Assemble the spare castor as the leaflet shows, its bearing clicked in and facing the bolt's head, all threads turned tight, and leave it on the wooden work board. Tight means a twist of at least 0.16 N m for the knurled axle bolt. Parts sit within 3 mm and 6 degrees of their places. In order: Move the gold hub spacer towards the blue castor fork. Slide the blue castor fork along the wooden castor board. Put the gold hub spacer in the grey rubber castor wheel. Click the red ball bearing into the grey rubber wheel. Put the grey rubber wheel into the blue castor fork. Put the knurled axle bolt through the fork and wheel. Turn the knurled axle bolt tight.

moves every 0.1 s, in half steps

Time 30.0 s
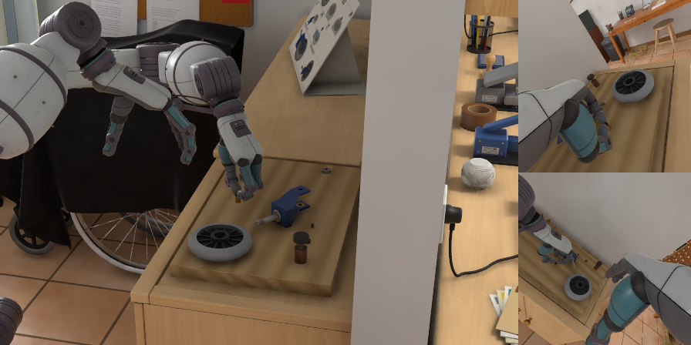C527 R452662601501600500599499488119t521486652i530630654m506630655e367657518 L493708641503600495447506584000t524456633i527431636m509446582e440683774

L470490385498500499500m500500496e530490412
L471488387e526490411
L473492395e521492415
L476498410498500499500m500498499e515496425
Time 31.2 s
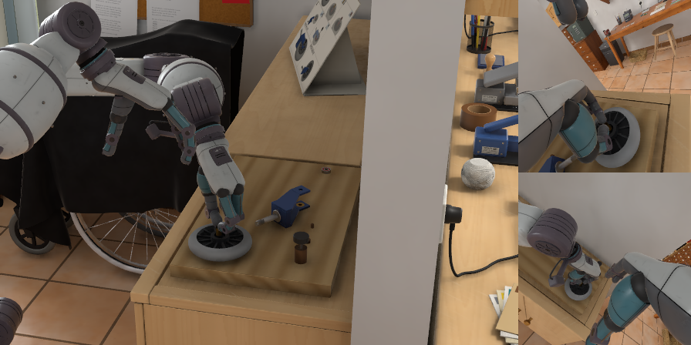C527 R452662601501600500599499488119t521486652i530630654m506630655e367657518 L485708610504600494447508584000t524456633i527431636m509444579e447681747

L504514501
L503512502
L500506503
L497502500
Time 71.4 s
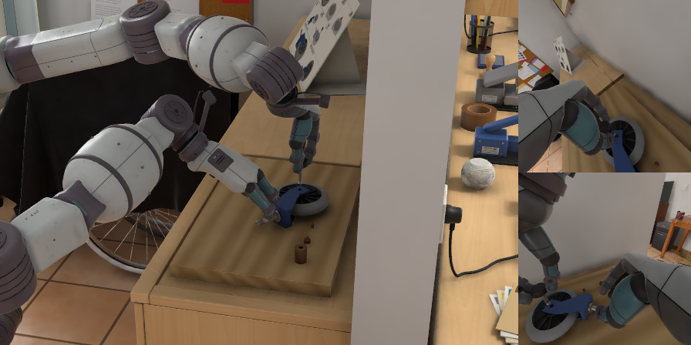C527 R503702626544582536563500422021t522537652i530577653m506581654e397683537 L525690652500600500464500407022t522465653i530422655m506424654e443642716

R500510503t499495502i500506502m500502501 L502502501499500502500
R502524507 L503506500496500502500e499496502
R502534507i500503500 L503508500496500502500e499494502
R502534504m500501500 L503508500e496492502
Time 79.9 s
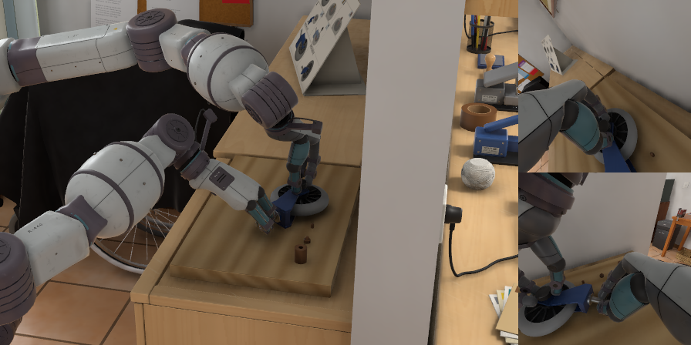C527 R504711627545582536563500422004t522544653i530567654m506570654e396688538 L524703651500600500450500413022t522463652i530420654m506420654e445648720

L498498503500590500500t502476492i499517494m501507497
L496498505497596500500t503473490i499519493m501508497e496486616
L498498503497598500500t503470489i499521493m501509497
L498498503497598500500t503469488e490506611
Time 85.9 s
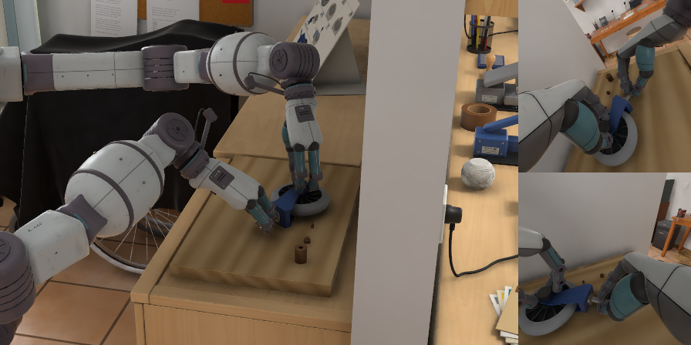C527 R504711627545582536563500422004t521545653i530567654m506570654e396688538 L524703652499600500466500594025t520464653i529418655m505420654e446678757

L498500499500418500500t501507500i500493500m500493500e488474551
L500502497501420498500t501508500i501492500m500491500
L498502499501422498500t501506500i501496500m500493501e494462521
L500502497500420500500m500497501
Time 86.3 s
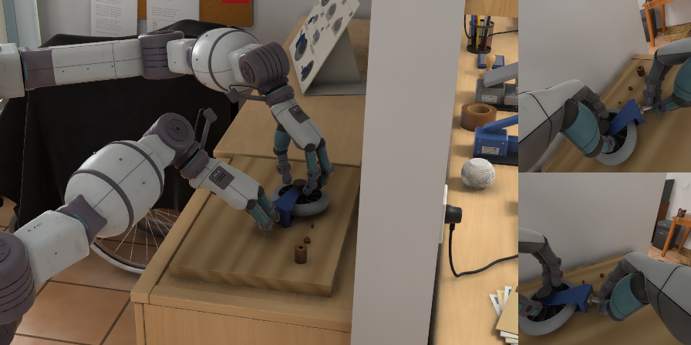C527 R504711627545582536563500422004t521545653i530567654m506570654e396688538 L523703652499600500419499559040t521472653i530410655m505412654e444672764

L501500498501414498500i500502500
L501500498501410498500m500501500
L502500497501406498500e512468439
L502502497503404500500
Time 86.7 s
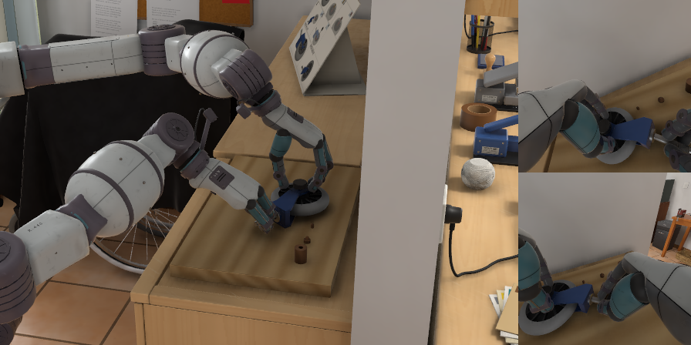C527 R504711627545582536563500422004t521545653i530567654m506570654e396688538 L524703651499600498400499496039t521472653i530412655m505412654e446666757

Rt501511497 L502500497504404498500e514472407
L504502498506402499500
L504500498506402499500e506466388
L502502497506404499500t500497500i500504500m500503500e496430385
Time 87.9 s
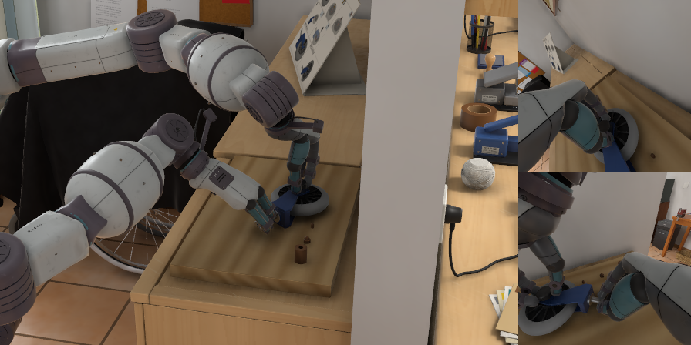C527 R504711627545582536563500422004t522545653i530567654m506570654e396688538 L524703651500600500452500412020t521463653i530421655m506423654e445649720

L499500502500586500500t504470489i499524492
L498500503498594499500t504466486i499527490m500511495e496482613
L499500502497596500500t504465486
L496500502497596500500e491506609
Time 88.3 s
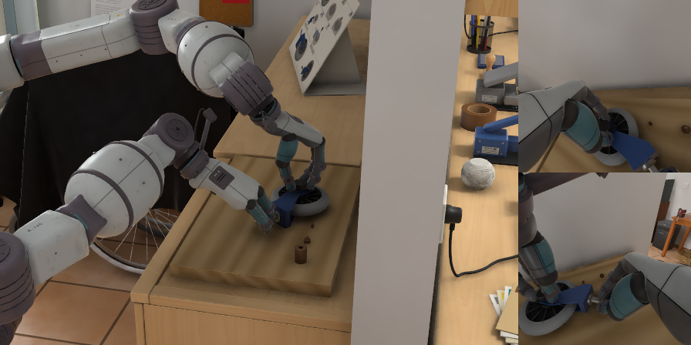C527 R504711627545582536563500422004t521545653i530567654m506570654e396688538 L524703651500600501407500464019t522462653i531421655m505424654e445645741

L496500502497596500500
L499500502496598502500e487528599
L499500502496594502500
L499500502494586501500e491524561
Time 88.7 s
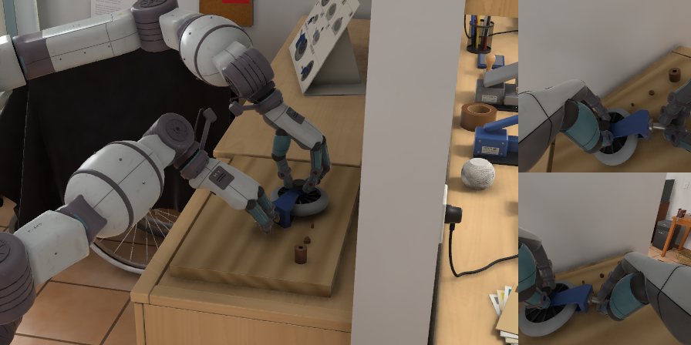C527 R504711627545582536563500422004t521545653i530567654m506570654e396688537 L524703652500600502405500533019t521462653i531421655m505424654e443650760

L500498500494580501500
L500498500497578500500
L502500501497574500500e504546511
L502500501496572502500
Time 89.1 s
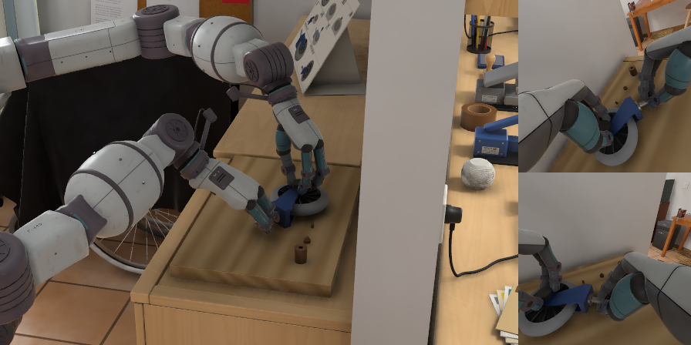C527 R504711627545582536563500422004t521545653i530567654m506570654e396688537 L524703652501600500438500579019t521462653i531421655m505424654e442658766

L503498500499574502500e515566471
L503498500500574500500t503472490i499523492m501508497e520590448
L502498501500578500500t500489497i500509498m500503499e522586426
L502502501502582501500t499500500i499500500m500499500e519568401
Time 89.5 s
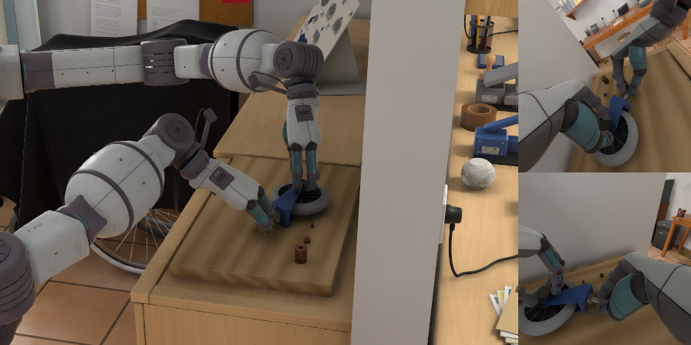C527 R504711627545582536563500422004t521545653i530567654m506570654e396688538 L524703652501600499491501600020t522462653i531420656m505424654e446674757

L500500500500536503500t500501500i499500500
L498500499502466504500i500500499m500499500
L498498503503426502500t500499500i500499500m500499500
L497500500500418500500t500501499i500497499m500498499
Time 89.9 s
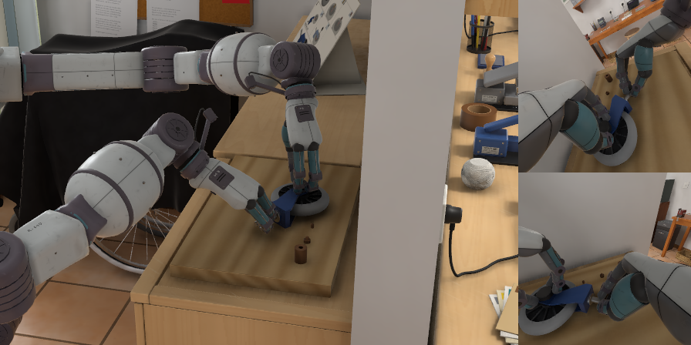C527 R504711627545582536563500422004t522545653i530567654m506570654e396688538 L524703652499600500468500595024t521464653i531419656m505420655e446679756

L500500497500418500500t500505499i500494499m500495499e487472556
L501502498500420500500t500508500i500491499m501490499
L500500500501422498500i500494500e494460521
L498502499501420498500i499498500m501496501
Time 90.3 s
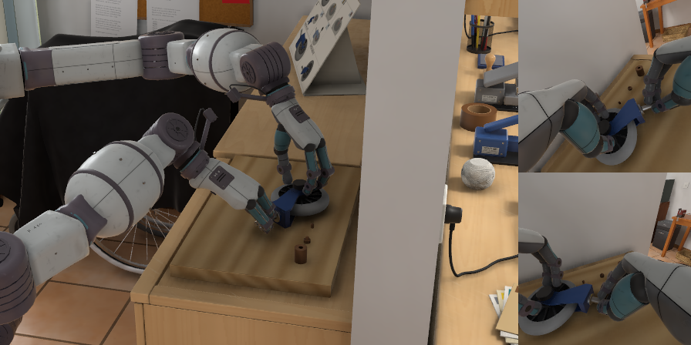C527 R504711627545582536563500422004t522545653i530567654m506570654e396688538 L524703652499600500420499561040t521471653i530411655m506411653e444673764

L501500498501414498500
L502504497501410498500e508470463
L502502497501408498500i500501500
L502500497503404500500e513470424
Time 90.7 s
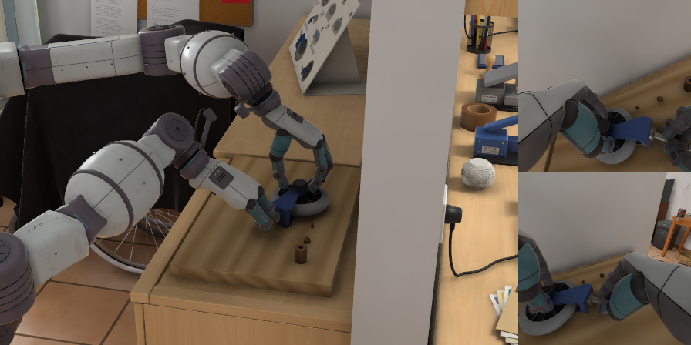C527 R504711627545582536563500422004t522545653i530567654m506570654e396688538 L524703652499600498400499498040t521472653i530412655m506412654e446667757

L504498498503402500500
L504498498504402498500
L502502497506404499500e506468391
L502502497506404502500t500497500i500503500m500503500e497432384
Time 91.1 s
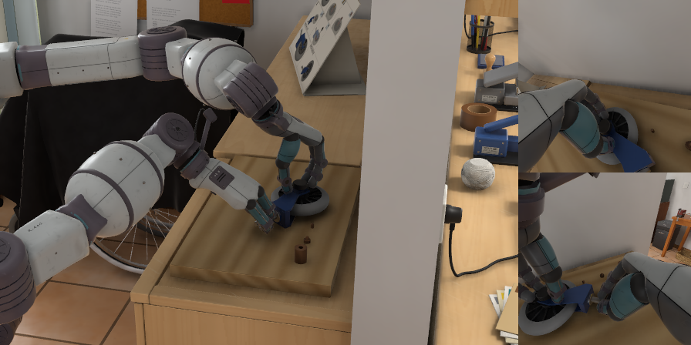C527 R504711627545582536563500422004t522545653i530567654m506570654e396688538 L524703651499600498426498433040t521472653i530412655m506412654e448662737

Re500502500 L503500500504402501500t501493500i500507500m500507500e486414378
L503498500506420499500t501490500i500509500m500510500e484432394
L504496501504458498500t501489500i500511500m500511500
L503498502504486498500t501490500i500499500m500505500
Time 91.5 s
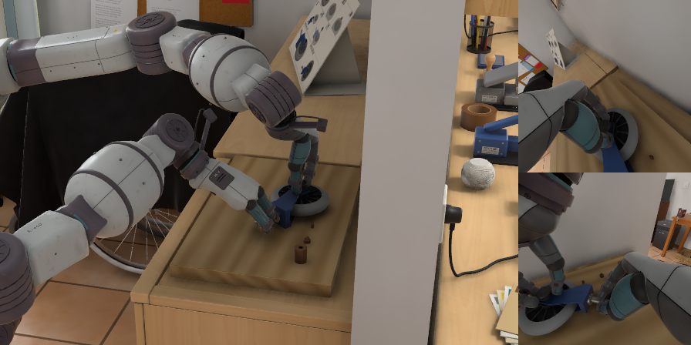C527 R504711627545582536563500422004t522545653i530567654m506570654e396688538 L524703651500600499463499407023t521464654i530420656m506422655e445650719

Lt501498499i500505498m500501499
Lt502483494i500512495m500504497
L502500501500518500500t503471488i499522492m500509495
L502500501500556500500t504465486i499524492m500510496e500476566
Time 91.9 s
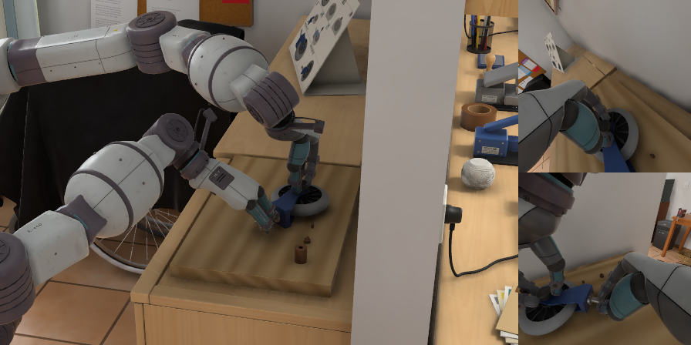C527 R504711627545582536563500422004t522545653i530567654m506570654e396688538 L524703651500600500454499411020t521462652i530420654m505423653e445649719

L500498503498584499500i499525491m501510496
L498498503498596499500
L498498503498598499500e493494616
Re502498501 L499498502497596500500
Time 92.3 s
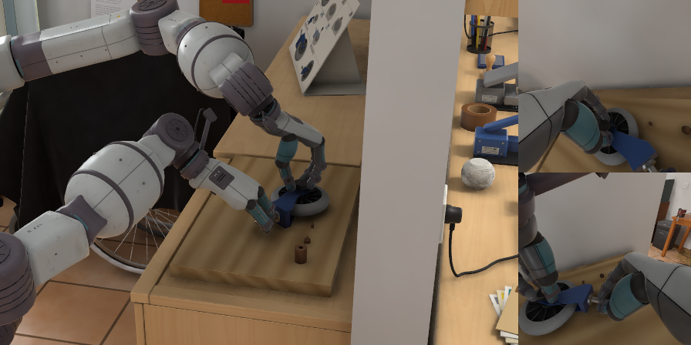C527 R504711627545582536563500422004t522545653i530567654m506570654e396688538 L524703651500600501407501462019t522461652i530420654m506424653e445646741

L499498502497596500500
L499498502496596499500e488526597
L498500503494594501500
L499498502496588502500e491524561
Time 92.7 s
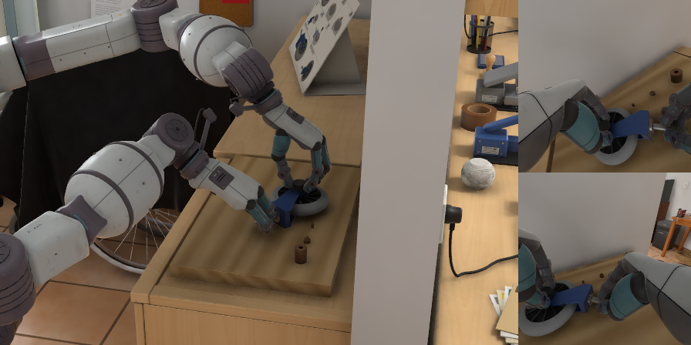C527 R504711627545582536563500422004t521545653i530567654m506570654e397689537 L524703652500600501405500531019t521461652i530420654m506424653e443650760

L500498500497582500500
L500498500496578499500e499536527
L500500503496574502500
L502498501496572502500
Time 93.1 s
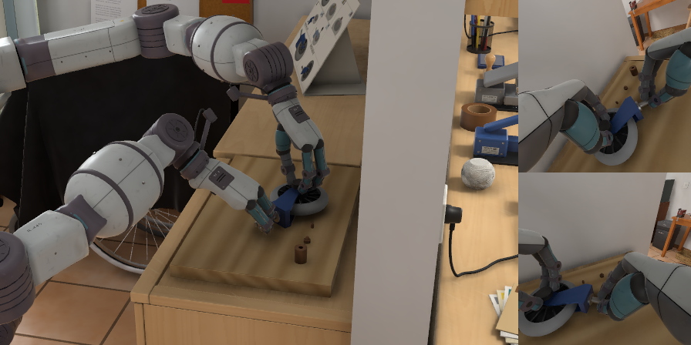C527 R504711627545582536563500422004t521545653i530567654m506571654e396688537 L524703652500600501437500578019t521461652i530420654m506424653e442657766

L503498500497574500500e515564474
L501498498500574500500t503472490i499521493m500508497e518584453
L503498500500578500500t501488497i500509498m500503499e522588426
L502500501500582503500t500501500i500500499m501500500e522570400
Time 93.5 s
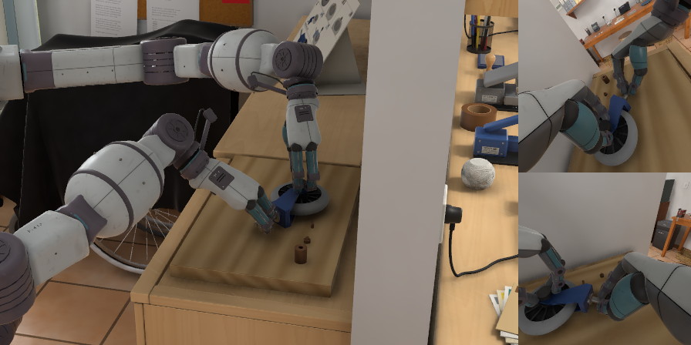C527 R504711627545582536563500422004t521545653i530567654m506571654e396688538 L524703652501600500490501600020t521462653i530419655m505423654e446674757

L500500500500540503500i500500499m501500500
L498500499500472503500t500501500i500500499m500499500
L497498500502428501500i500499500
L497498500500418500500t500500499i500497500m500498499
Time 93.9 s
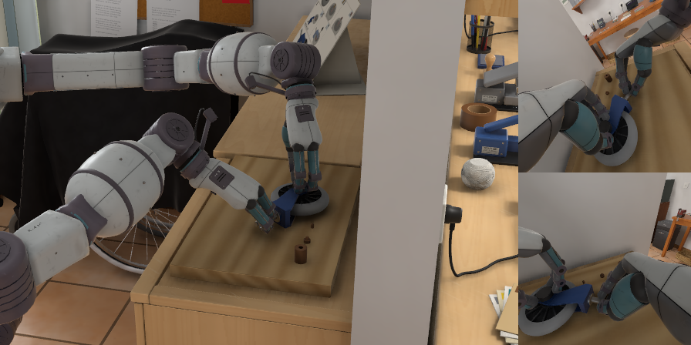C527 R504711627545582536563500422004t522545653i530567654m506571654e397688538 L524703652500600500469500595025t521464653i530418654m506421654e446678756

L500500497500418500500t500506499i500493500m500494499
L500500497500420500500t500509500i500491501m500491500e491468534
L500502497500422500500t500507501i500495501
L500500497500420500500t500503501i500499500m500496501e499462502
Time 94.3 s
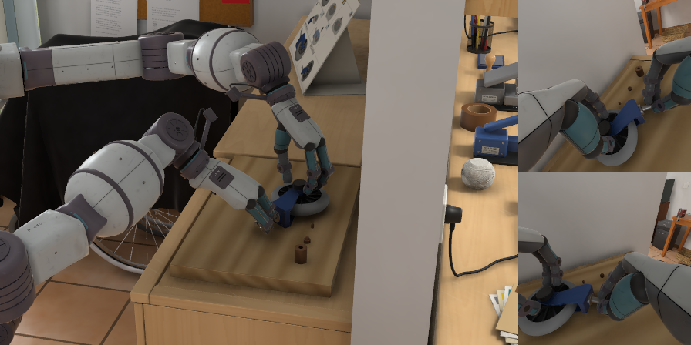C527 R504711627545582536563500422004t522545653i530567654m506570654e396688538 L524703652499600500421499561041t521472653i530410655m506412654e444673764

L500504497500416500500i500502500
L501500498501412498500
L501502498503408500500e512468446
L502498497503404500500
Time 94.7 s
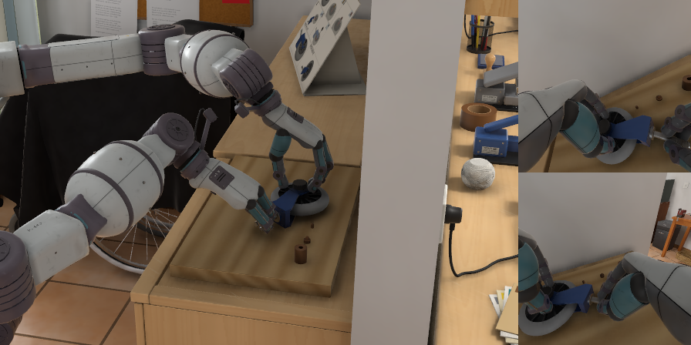C527 R504711627545582536563500422004t522545653i530567654m506570654e396688538 L524703652499600499400499500040t521472653i530412655m506412654e445667758

L504498495504402498500
L505500496504402498500e514482394
L502502497506402499500e506468391
L501502498504402501500t501497500i500503500m500503500e498434385
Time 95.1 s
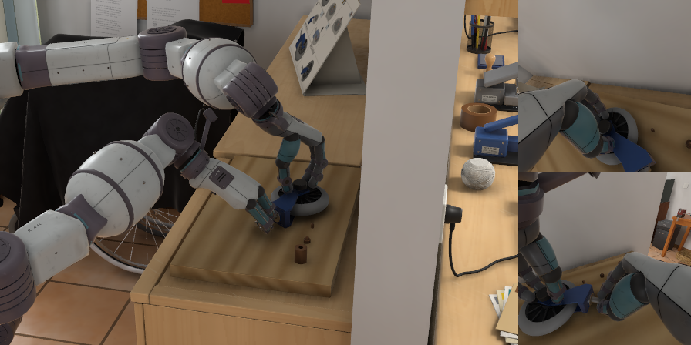C527 R504711627545582536563500422004t522545653i530567654m506570654e396688538 L524703651499600498425498434040t520472653i530412655m506412654e448662738

Re500502500 L503498500504402501500t501494500i500507500m500506500e488416379
Re500500500 L504498501506418499500t501491500i500510500m500509500e483432391
L503496500504454498500t501489500i500511500m500511500
Lt500489500i500501500m500511500
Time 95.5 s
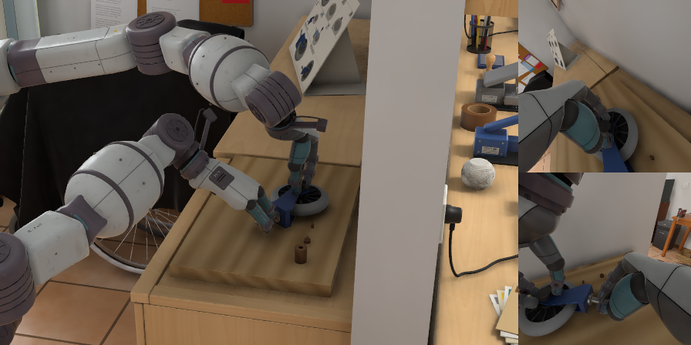C527 R504711627545582536563500422004t522545653i530567654m506570654e397688538 L524703651500600499463499407023t521464654i530420656m506422655e445650719

Lt501497499i499506498m500500499
Lt502483494i499514495m500502497
L501502498503514500500t502477491i499518494m500504496
L501500498501552498500e501482557
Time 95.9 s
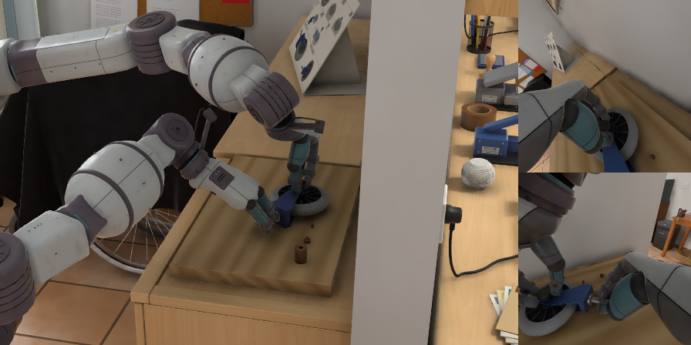C527 R504711627545582536563500422004t522545653i530567654m506570654e396688538 L524703651500600500455500411020t521462652i530420655m505422653e445650719

L499498502498582499500t502476492i499520494m501508498
L498500503497594500500t503475491i499521493e497480612
L498500503497596500500t503471490i499524492m501509497
L497500500497596500500t504467487i500525491m500509496e490506614
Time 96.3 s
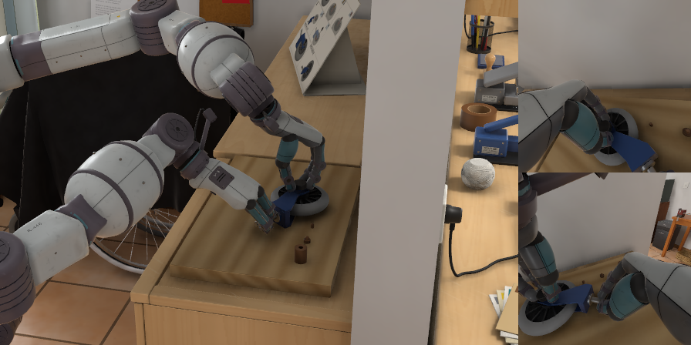C527 R504711627545582536563500422004t522545653i530567654m506570654e396688537 L524703651500600501408501460020t521462653i529421655m506423654e445646740

L499500502497596500500t504465486i500526490m500510496
L499500502497596500500e488526597
L499500502496594502500
L499498502494588501500e490522565
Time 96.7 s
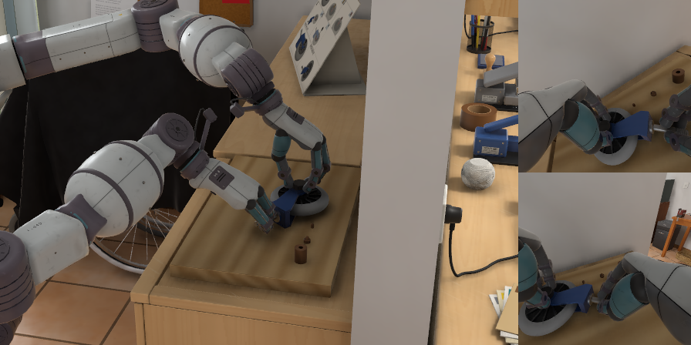C527 R504711627545582536563500422003t522545653i530567654m506570654e396688537 L524703651500600502404500529018t521462652i532421655m505424654e443650759

L499498502494582501500
L500498500496578502500e498536529
L502500501496576502500
L502498501497574500500
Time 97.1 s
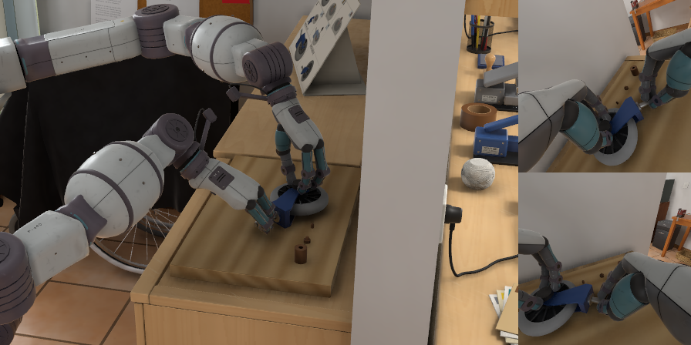C527 R504711627545582536563500422004t522545653i530567654m506571654e396688537 L524703652501600501437500577018t520462652i532422655m505424654e442657766

L503498500499572502500
L503498500499574502500t505469489i498524492m501508497e518582453
L503498500499578502500t501486496i499511497m501503499e521598428
L503502502500582503500t499500500i499500500m500499500e520576402
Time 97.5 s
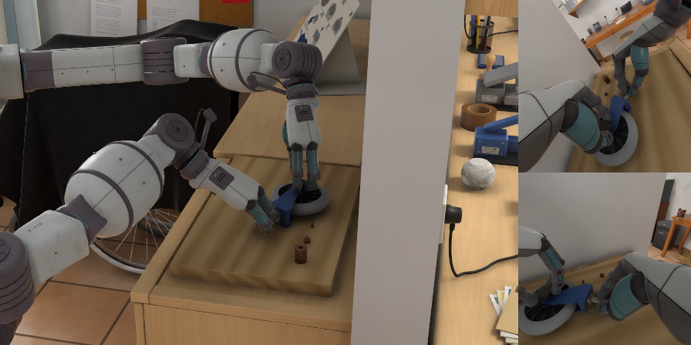C527 R504711627545582536563500422004t522545653i530567654m506571654e396688538 L524703652501600499488501599020t521462653i532421655m505424654e446674757

Lt499501500i500500499
L498500499502480501500i500500499m500499500
L497498500502430501500t500499500i500499500m500499500
L497498500502418501500t500500499i500498500m500498500
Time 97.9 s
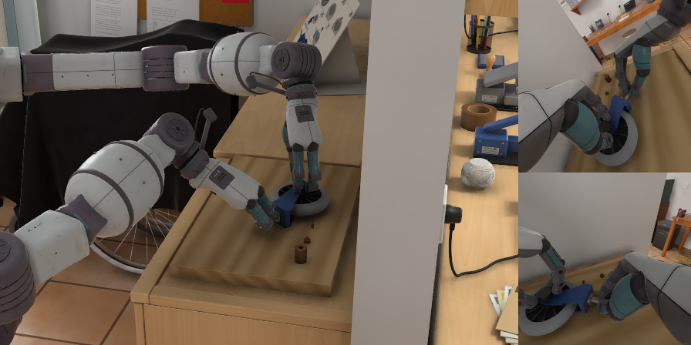C527 R504711627545582536563500422003t522545653i530567654m506571654e397688538 L524703652500600500470500595024t520464653i532419655m505421654e446678756

L498500499500418500500t501504499i500494500m500495499
L500502497500420500500t501508500i499491500m500491500e489470540
L498502499500422500500i498494500
L500500497498420499500
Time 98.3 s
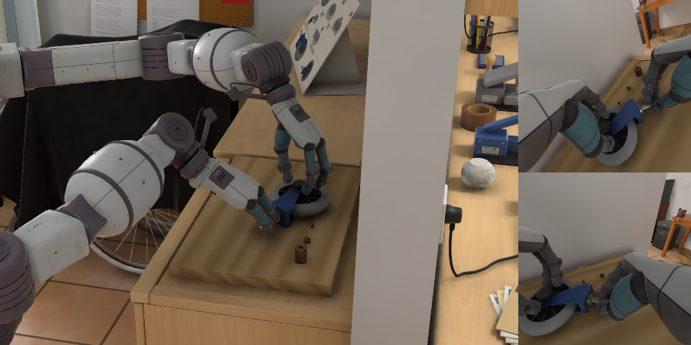C527 R504711627545582536563500422003t522545653i530567654m506570654e396688538 L523702652499600500422499563039t521471653i530411655m505412654e444673764

L501504498500416500500m501499500e504468485
L502502497501412498500
L502500497501408498500
L502500497503404500500e514470427
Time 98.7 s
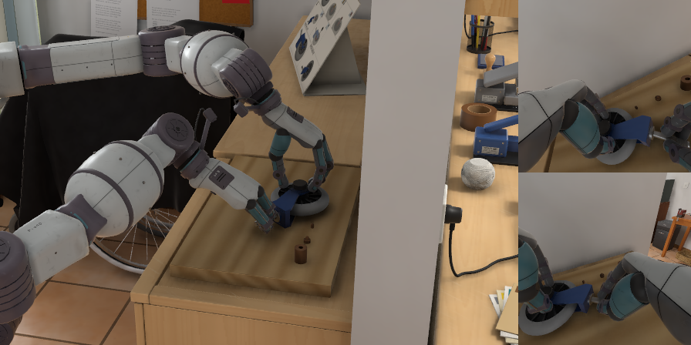C527 R504711627545582536563500422003t522545653i530567654m506570654e396688538 L524703652499600498400499501040t521472653i530412655m506412654e445667758

L504502498503402500500
L502500497504402498500
L502502497506404499500e508472392
L502502497506404502500t500498500i500504499m500502500e498434385
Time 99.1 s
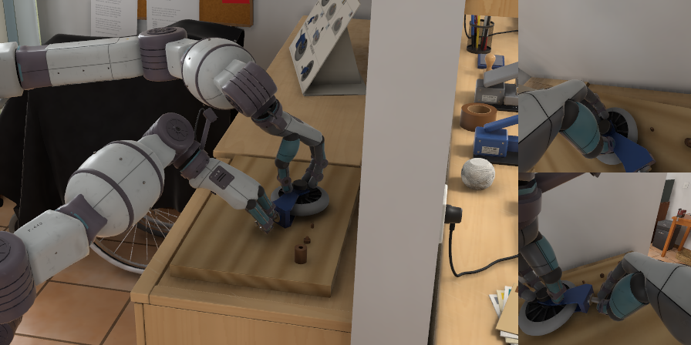C527 R504711627545582536563500422003t522545653i530567654m506570654e396688538 L524703651499600498424498435040t521472653i530412655m506412654e448663739

L503500500504402501500t500494500i500507499m500505500e489414380
L504498501506414499500t501491500i500510500m500509500e484428387
L504496501504450498500t501489500i500511500m500510500
Lt501490500i500498500m500511500
